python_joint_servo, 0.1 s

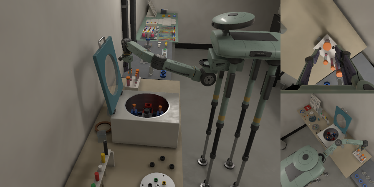R joints -10 107 94 57 73 96 -93, 837 -217 180, -1 0 -100, 71 -70 -1, 47. Torso joints 597. Base. Camera 501 1542 1036, 11 -85 -52, -99 -13 0
arm.servo_j([-0.166, 1.872, 1.648, 0.990, 1.274, 1.679, -1.616])
arm.gripper.move(0.047)
torso.move(0.597)
base.move(0.000, 0.000, 0.000)

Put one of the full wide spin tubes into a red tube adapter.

arm.servo_j([-0.172, 1.869, 1.649, 0.998, 1.278, 1.667, -1.617])
